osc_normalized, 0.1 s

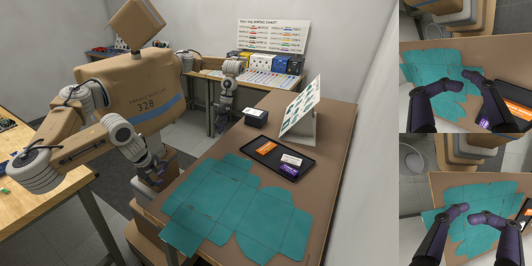R 292 -205 136, 0 35 -94, 0 94 35, 0, tips 0 0 146, 0 11 108. L 291 206 136, 0 -34 -94, 0 94 -34, 0, tips 0 0 146, 0 -12 108. Base. Camera 769 -552 719, -52 65 -55, 80 60 -5

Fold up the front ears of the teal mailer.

[0.000, 0.000, 0.000, 0.000, 0.000, 0.000, 1.00, 0.000, 0.000, 0.000, 0.000, 0.000, 0.000, 0.000, 0.000, 0.000, 0.000, 0.000, 0.000, 1.00, 0.000, 0.000, 0.000, 0.000, 0.000, 0.000, 0.025, -0.034, 0.007]
